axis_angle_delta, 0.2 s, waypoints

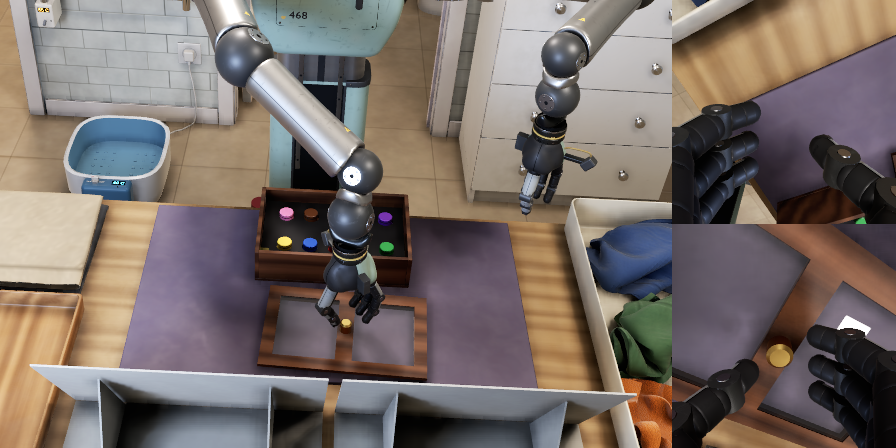R 609 56 65, -2 4 -100, -50 86 5, 35, tips 0 -27 145, 23 25 147, 0 25 147, -23 25 147. L 406 404 183, 0 0 -100, 86 -50 0, 35, tips 0 28 145, 23 -25 146, 0 -26 147, -23 -25 147. Base. Camera 1822 -46 1314, -76 4 -65, 1 100 6

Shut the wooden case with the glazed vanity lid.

right position: 0.0 -0.2 -1.8; gripper: 3.4; index: 0.0 0.0 0.0; middle: 0.0 0.1 0.0; ring: 0.0 0.0 0.0
left position: 0.0 0.0 0.0; rotation: 0.14 0.19 -0.97 0.7; gripper: 3.5; thumb: 0.0 0.0 0.0; index: 0.0 0.0 0.0; middle: 0.0 0.0 0.0; ring: 0.0 -0.1 0.0
base: 0.0 0.0 0.0
